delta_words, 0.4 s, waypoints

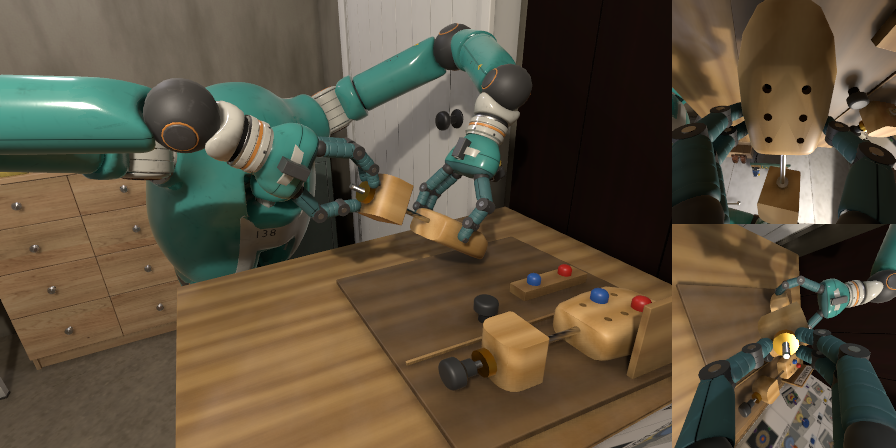R 18 146 487, 75 52 42, 53 -84 10, 24, tips 0 -21 146, 12 20 146, -12 20 147. L 155 237 565, -48 84 -26, 48 0 -88, 75, tips 0 47 145, 12 -46 146, -12 -43 147. Base. Camera 1160, -3 37 93, 100 8 0

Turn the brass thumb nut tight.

R up 1 near 2 tipnear 39 ccw 26 tipright 21 open 11t500495500i500505500m500506500 L up 1 tipaway 0 close 15t500455489i500534493m500535492 B500500500
